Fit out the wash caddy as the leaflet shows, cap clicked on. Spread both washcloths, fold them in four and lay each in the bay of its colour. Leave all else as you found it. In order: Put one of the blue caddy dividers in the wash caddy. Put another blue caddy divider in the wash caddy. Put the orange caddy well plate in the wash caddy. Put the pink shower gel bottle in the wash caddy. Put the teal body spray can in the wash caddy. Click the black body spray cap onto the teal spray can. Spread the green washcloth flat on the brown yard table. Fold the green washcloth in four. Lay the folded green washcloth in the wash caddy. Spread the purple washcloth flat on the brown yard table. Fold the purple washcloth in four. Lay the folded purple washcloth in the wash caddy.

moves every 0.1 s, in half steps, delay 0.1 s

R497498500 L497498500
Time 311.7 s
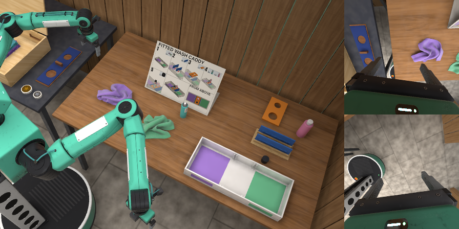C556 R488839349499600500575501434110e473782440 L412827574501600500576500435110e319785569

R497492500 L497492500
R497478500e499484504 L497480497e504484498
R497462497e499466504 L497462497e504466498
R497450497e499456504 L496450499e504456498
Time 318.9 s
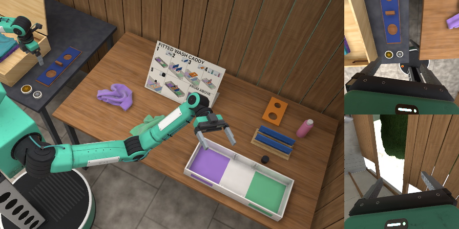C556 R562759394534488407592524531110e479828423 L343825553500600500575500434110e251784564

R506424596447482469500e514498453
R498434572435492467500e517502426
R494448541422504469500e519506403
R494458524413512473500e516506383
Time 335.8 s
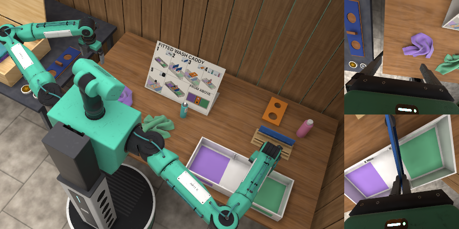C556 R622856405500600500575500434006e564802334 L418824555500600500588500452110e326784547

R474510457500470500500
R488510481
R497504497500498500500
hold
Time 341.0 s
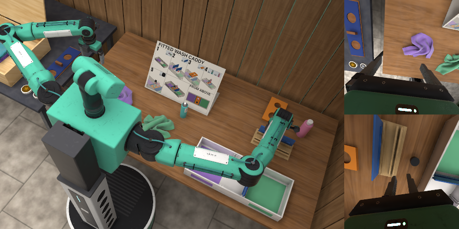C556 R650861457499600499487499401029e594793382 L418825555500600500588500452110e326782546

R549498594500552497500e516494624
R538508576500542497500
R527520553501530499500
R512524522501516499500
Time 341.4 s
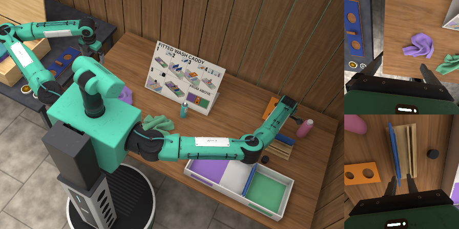C556 R660863475499600499455499411029e598792405 L418825556500600500588500452110e326783546

R503522506
R500514497
hold
hold
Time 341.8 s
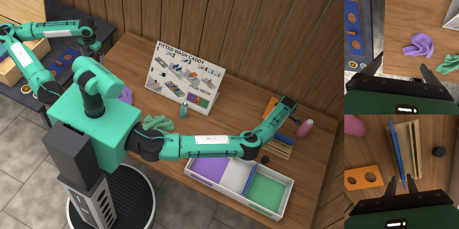C556 R661867476500600500450500413029e598794411 L418824555500600500588500452110e326782546

hold
R496502499e500514503 Le503512503
R496508499
R497518497
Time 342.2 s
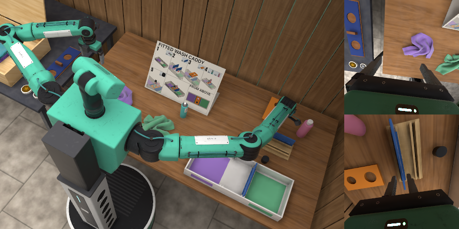C556 R661868476500600500451500413029e598795410 L418825555500600500588500452110e326783546

R499524499500498500500
R497532497
R497530500501498499500
R497522500
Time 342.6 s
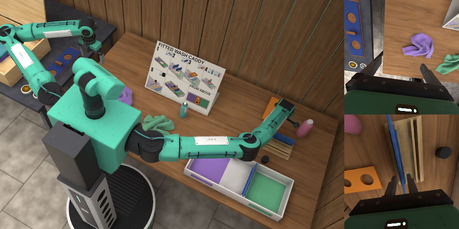C556 R661874476500600500452499413029e598798411 L418824555500600500588500452110e326784546

R496514499
hold
hold
R499498499500500500471
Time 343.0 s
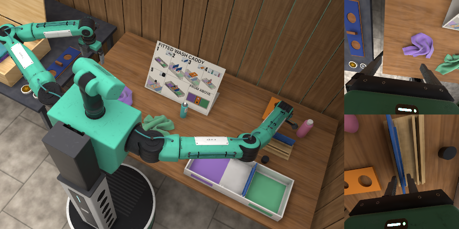C556 R661877476500600500452500412029e598799411 L418824555500600500588500452110e326784546

hold
hold
hold
hold
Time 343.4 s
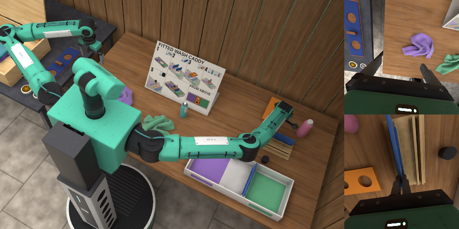C556 R661877476500600500452500412006e598799411 L418824555500600500588500452110e326784546

hold
R499480499
R496462496500498500500
R484446485500492500500
R468440470500482500500
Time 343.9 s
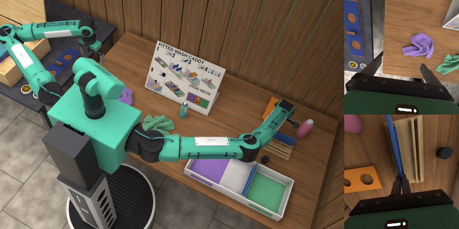C556 R660872476500600500453500412005e598798410 L418825555500600500588500452110e326784546

R447446448500466500500e493476414
R430458429500454500500e488484393
R422468422499450501500
R422470425499450501500
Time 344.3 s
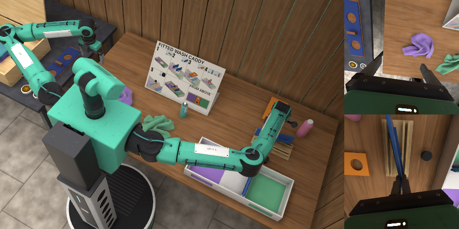C556 R649862465501600500477500403005e596794392 L418824555500600500588500452110e326784546

R424472429499452501500
R424474426499450501500
R421478424500448503500
R419482422500448503500
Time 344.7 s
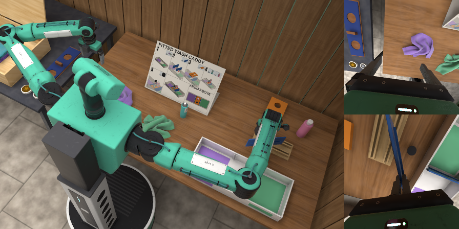C556 R633857450501600500513500401005e590796370 L418825555500600500588500452110e326784546

R419488422499448501500
R419494419499448501500e445526416
R419498422499448501500e440530417
R421502424499448501500e438526423
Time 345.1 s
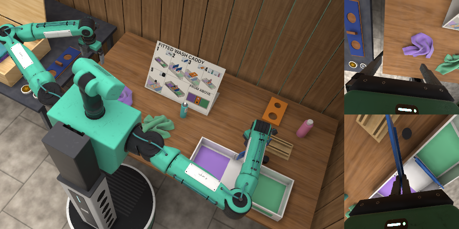C556 R617855433501600500548500413005e580800351 L418825555500600500588500452110e326784547

R422504425499450501500e435520429
R422504425499450501500e430522432
R421506424500448500500
R425508425500450500500
